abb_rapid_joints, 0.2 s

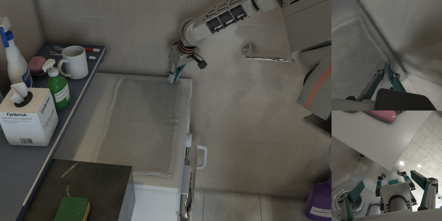R joints 121 9 -94 99 -108 104 -124, 495 19 899, 0 0 -100, 0 -100 0, 144. L joints -41 133 -81 94 74 46 113, 119 907 780, -4 37 -93, 100 2 -4, 11. Torso joints 169. Camera -626 -19 1596, 46 61 -64, 79 -61 -1
T_ROB_R: MoveAbsJ [121.0,9.2,-93.9,99.0,-107.9,104.3,-123.9], vmax, fine, tool0;
T_ROB_R: g_MoveTo 143.9;
T_ROB_L: MoveAbsJ [-41.3,132.9,-80.6,93.7,73.9,46.4,113.4], vmax, fine, tool0;
T_ROB_L: g_MoveTo 11.3;
Set_torso [169.5];

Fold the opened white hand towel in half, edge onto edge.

T_ROB_R: MoveAbsJ [121.0,9.1,-94.0,99.0,-107.9,104.3,-123.9], vmax, fine, tool0;
T_ROB_L: MoveAbsJ [-42.8,133.2,-82.4,89.1,63.3,53.9,120.8], vmax, fine, tool0;
T_ROB_L: g_MoveTo 40.1;
